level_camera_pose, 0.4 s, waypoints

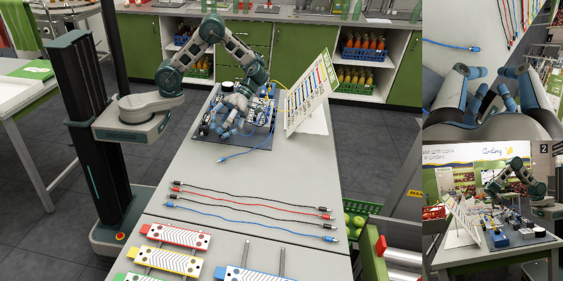R 29 632 941, -56 64 -52, -82 -54 21, 35, tips 0 -27 158, 27 0 158, 0 27 157, -27 0 157. Base. Camera 1584, 0 59 81, 100 1 0
R507658485444564448418446521035t500500500i500500500m500500500r500500500 B500500500

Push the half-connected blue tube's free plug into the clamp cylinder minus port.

R510664475436560453424444532035
